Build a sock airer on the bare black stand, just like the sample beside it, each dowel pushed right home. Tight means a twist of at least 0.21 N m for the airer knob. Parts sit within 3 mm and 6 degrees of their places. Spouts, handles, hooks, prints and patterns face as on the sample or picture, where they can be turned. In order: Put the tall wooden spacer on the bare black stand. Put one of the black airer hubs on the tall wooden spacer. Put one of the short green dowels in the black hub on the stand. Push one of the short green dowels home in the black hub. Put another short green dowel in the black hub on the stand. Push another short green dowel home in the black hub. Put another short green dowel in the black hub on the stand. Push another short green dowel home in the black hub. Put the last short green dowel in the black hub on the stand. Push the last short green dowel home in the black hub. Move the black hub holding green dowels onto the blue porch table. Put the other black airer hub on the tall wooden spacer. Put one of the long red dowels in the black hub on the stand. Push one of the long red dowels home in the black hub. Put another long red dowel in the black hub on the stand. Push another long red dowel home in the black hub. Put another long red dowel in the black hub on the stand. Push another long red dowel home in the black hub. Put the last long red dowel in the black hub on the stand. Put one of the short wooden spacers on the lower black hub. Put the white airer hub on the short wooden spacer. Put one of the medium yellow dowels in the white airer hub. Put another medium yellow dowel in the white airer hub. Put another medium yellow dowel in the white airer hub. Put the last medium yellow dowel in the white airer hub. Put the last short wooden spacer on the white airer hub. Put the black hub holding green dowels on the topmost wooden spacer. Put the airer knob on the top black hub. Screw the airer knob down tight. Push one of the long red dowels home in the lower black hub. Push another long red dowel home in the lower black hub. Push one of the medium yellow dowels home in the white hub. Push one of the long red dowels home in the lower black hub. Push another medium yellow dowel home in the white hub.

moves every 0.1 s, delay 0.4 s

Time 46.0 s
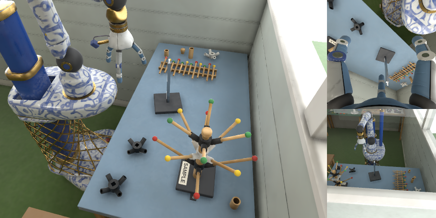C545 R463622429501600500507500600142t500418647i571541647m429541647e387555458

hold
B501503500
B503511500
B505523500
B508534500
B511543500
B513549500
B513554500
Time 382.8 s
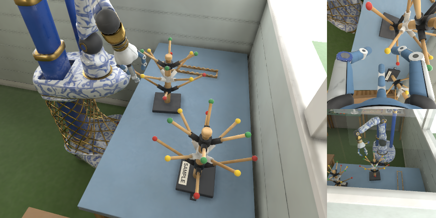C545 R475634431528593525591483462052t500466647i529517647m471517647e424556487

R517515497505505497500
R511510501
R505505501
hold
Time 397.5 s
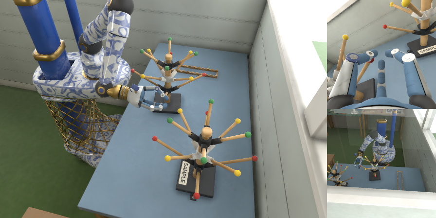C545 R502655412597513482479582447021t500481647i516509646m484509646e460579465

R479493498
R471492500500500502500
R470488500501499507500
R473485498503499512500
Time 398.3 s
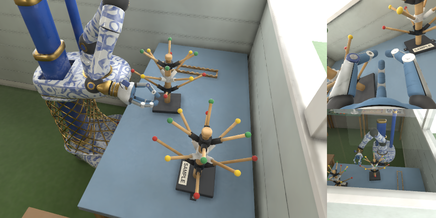C545 R491650412597518483476581446021t500482647i516509646m484509646e454574466

R472480507503500522500e454479540
R473481506503500520500e476490534
R473481507504500521500e510500529
R474480508504500522500
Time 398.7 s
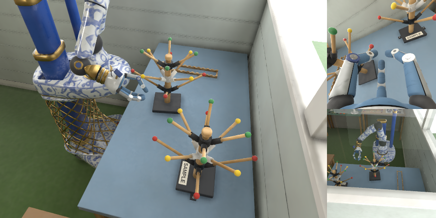C545 R479643412588545486454574451021t500482647i516509646m484509646e441562481

R474478509504500523500
R473479510504499523500
R473479510504499523500
R473480510504500523500
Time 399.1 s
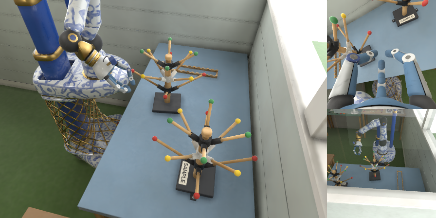C545 R466635415570570489434559454021t500482647i516509646m484509646e431557495

R474481510504500523500
R475481510504499522500
R479484508504499519500
R482488507504500516500
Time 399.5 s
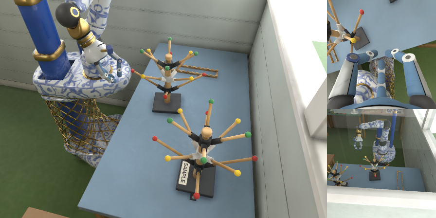C545 R453627419543590493417536457021t500482647i516509646m484509646e446561502

R488492505503500511500
R493495503502499507500
R496497501501499504500
hold
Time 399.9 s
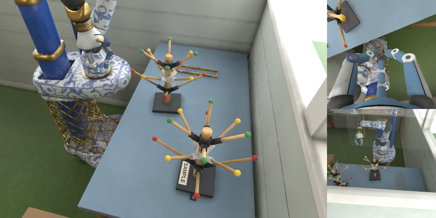C545 R441620423513599497410511458021t500482647i516509646m484509646e453565503

hold
R504501502500498499500
R509503504500496498500
R516506506499493495500
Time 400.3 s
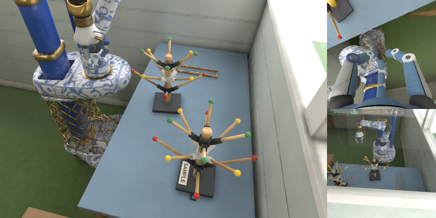C545 R437617425501600500410501457021t500482647i516509646m484509646e455566503

R524509508499489493500
R532512511498484491500
R540515514497480489500
R544518515496479488500
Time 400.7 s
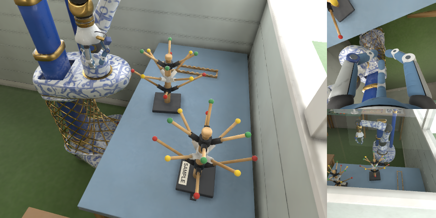C545 R438618426502600500411502455021t500482647i516509646m484509646e455566504

R543520514495481488500
R537520512495484490500
R528517509496488492500
R518514505498493495500
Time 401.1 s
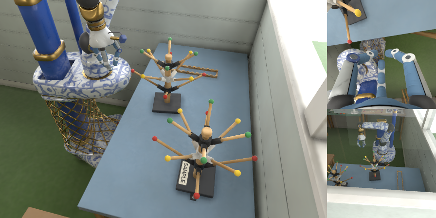C545 R452623430515599499424511436021t500482647i516509646m484509646e453566511

R510510502499496497500
R505505501
hold
hold
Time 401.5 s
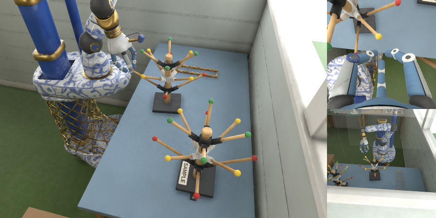C545 R468631436529596498444516419021t500482647i516509646m484509646e451566518

hold
hold
R501503500
R503508499
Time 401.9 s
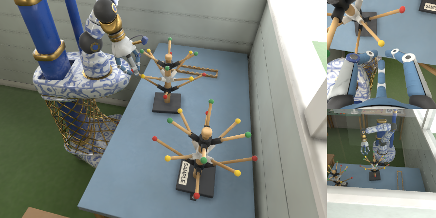C545 R471634436532595499447517417021t500482647i516509646m484509646e450566518

R505514499499500500500
R506516499
R506511502
R505504503
R503499504
R502496504
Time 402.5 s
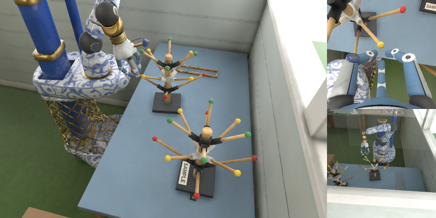C545 R473637436532595498447516417021t500482647i516509646m484509646e451566518

R501495503
R501496502
hold
hold
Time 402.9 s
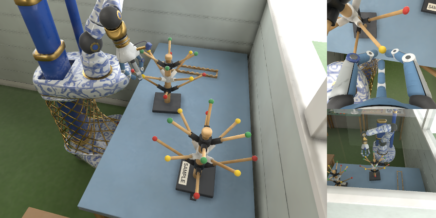C545 R475640437532595498447516417021t500482647i516509646m484509646e452567519

hold
R498500498
R497499497
R495490498
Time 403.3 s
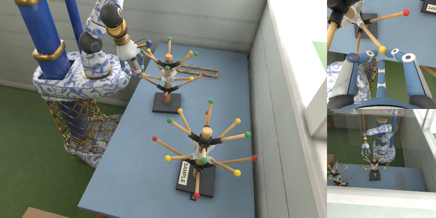C545 R475638438532595498447516417021t500482647i516509646m484509646e452567520

R492480499500500501500
R486471498500501504500
R480466497500501508500
R474464496501500512500
R472465494502500515500
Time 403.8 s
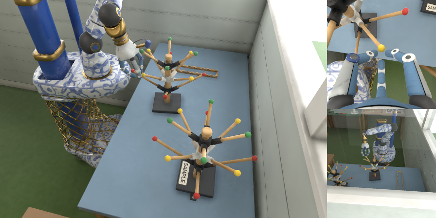C545 R474637437532595498447516417021t500482647i516509646m484509646e451566519

R474471494502500515500
R479478495501500513500
R486486497501500509500
R492491498501500506500
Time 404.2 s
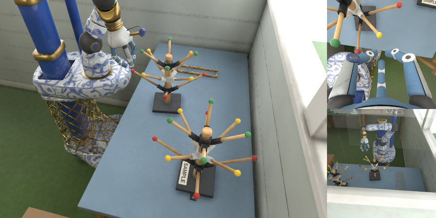C545 R467625436524597497445511417021t500482647i516509646m484509646e451566519

R496496498
hold
hold
hold
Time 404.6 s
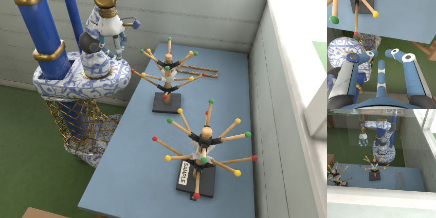C545 R456613434504600499444502417021t500482647i516509646m484509646e451566514

hold
hold
hold
hold
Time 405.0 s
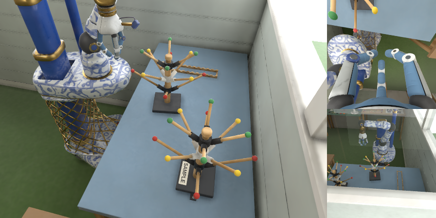C545 R455612434501600500444501417021t500482647i516509646m484509646e451565514

hold
hold
hold
hold
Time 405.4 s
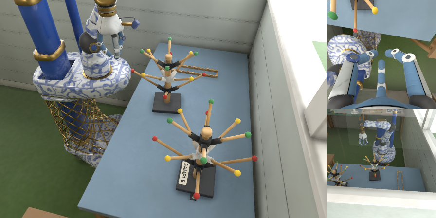C545 R455612434502600500444501417021t500482647i516509646m484509646e451565514

hold
hold
hold
hold
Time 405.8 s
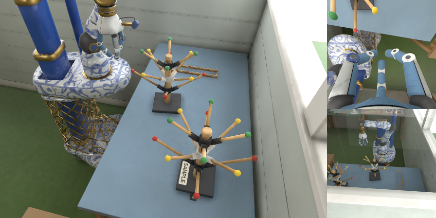C545 R455612434502600500444501417021t500482647i516509646m484509646e451565514

done
